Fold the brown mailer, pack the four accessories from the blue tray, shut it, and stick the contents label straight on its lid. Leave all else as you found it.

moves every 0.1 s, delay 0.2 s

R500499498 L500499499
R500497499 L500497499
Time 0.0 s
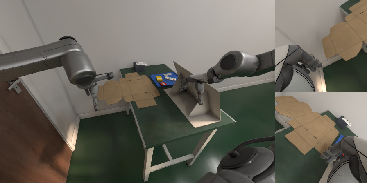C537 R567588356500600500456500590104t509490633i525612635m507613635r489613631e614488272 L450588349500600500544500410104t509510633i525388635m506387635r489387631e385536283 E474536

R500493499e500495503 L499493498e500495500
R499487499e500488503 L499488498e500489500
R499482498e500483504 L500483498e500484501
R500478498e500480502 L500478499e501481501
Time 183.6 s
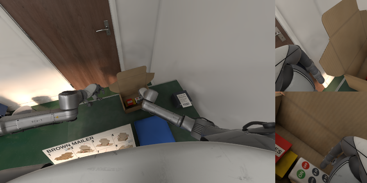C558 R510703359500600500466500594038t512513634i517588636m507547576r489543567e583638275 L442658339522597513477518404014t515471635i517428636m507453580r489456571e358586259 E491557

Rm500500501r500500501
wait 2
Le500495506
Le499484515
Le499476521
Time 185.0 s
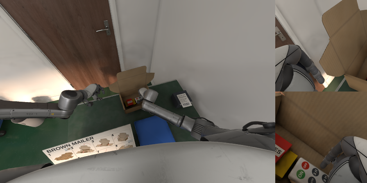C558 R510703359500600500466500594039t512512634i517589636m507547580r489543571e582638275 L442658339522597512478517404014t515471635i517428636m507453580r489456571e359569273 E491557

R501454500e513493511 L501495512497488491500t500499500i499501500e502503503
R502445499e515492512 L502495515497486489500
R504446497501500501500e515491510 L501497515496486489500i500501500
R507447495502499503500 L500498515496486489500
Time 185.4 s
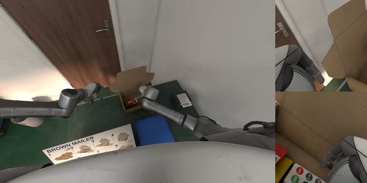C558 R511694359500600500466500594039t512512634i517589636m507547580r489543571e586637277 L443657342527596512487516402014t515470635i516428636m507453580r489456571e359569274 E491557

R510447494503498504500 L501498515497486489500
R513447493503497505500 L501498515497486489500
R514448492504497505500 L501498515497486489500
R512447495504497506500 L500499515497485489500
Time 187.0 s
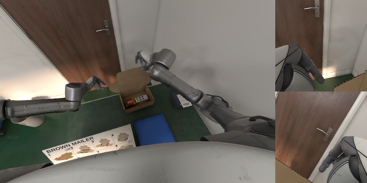C558 R503626376470593520458468585024t514522634i516577636m507547580r489543571e594623297 L444656356553583519534500406012t515470635i517429636m507453580r489456571e362580273 E491557

Rt500498500i500498500
Rt500501500
R501501499t500503500i499499500
R500508499t500501500i499499500
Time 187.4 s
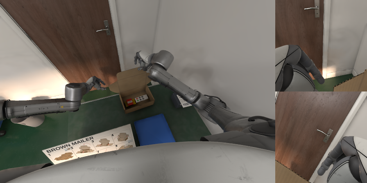C558 R501627378469593521458467584017t515526634i517570635m507547580r489543571e593624297 L443656356553583519534500406012t515470635i517429636m507453580r489456571e362580273 E491557

R500516499t500503500i500496500
R501520499t501505500i501495500
R501519500
R501511499t501504500
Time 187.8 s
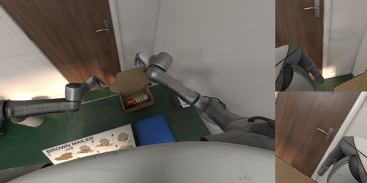C558 R501631378469593521458467584014t515528634i516570635m507547580r489543571e592625295 L444656356553583519534500406012t515470635i517429636m507453580r489456571e362580273 E491557

Rt501504500
Rt500504499i500495499
R500499499t501511497i502488496m500500497r500500497
Rt500501500i500499500m499500500r500500501
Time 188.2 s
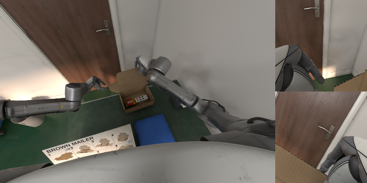C558 R501636378469593521458467584006t516534634i517566635m507547580r489543571e592627292 L443656356553583519534500406012t515470635i517429636m507453580r489456571e362580273 E491557

Rt500500502i500501502m500500501r500500501
R501499499t499499500i499502500m500500501
Rt501512496i502488496m500500497r500501498
Rt500501500i500500501m500500501r500501500
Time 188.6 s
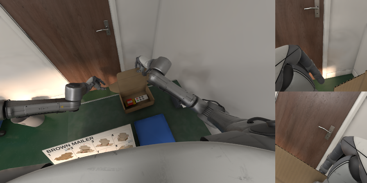C558 R501636378469593521458467584000t516538634i518562635m507547580r489543571e592627292 L443656356553583519534500406012t515470635i517429636m507453580r489456571e362580273 E491557

Ri499504501m500500501r500500501
Rt500506498i500495497m500500499r500500499
Rt502518494i503483493m500500496r500500497
Rt502521492i503481492
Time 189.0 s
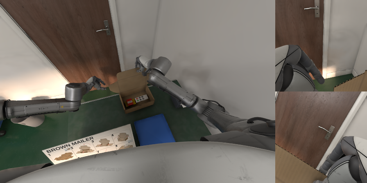C558 R501636378469593521458467584000t517540634i518560635m507547580r489544571e592627292 L443656356553583519534500406012t515470635i517429636m507453580r489456571e362580273 E491557

Rt502519493m500500497r500500497
Rt501518492m500500497r500500497
Rt501518492m500500497r500500497
Rt501518492m500500497r500501497
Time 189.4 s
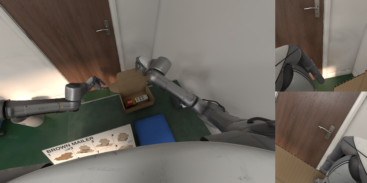C558 R501637378469593521458467584000t517543633i518557634m507547576r489544568e592627292 L443656356553583519534500406012t515470635i517429636m507453580r489456571e362580273 E491557

R501499498501500501500t501518493m500500497r500501497
R502501495506501504500t501518493m500500497r500501497
R504503491512502507500t501518493m500500497r500501497e499517470
R505504488514503508500t501518493m500501497
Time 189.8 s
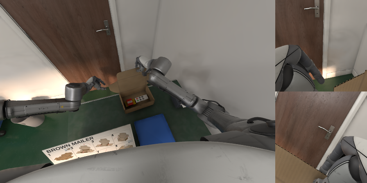C558 R501637378469593521458466584000t517543633i518557634m507547572r489545563e592627292 L443656356553583519534500406012t515470635i517429636m507453580r489456571e362580273 E491557

R505505488514503508500t501518493r500501499
R505507488514503508500t501517493i503482492
R505509488514503509500t501517493
R505512487514503509500t501516493i504481491
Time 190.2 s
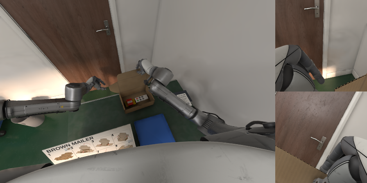C558 R503637375460583539466447578000t518544633i518558634m507548568r489546560e590636276 L443655356553583519534500406012t515470635i517429636m507453580r489456571e362580273 E491557

R506514486514503508500t501516494i504480491
R505518486512503506500t501514494i504480491
R505521488509503505500t500513495
R504523491507502504500t501513494i504479491
